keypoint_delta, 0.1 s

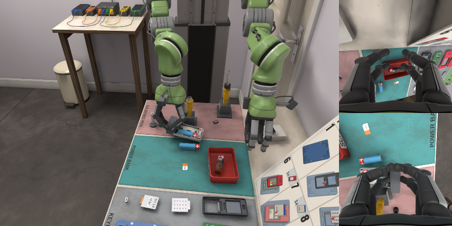R -15 557 662, -5 98 -17, -96 0 27, 0, tips 19 -9 141, 18 3 139, -18 16 145, -18 -18 146. L 233 530 547, -4 97 -25, -11 -26 -96, 26, tips 19 21 147, 18 -21 147, -18 -21 147, -18 21 147. Base. Camera 1440, -2 61 80, 100 3 0

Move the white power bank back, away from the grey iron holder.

R526499492523500498483500503t500487505i500516507m500498500r500503500 L500500500t500500500i500500500m500500500r500500500 B500500500
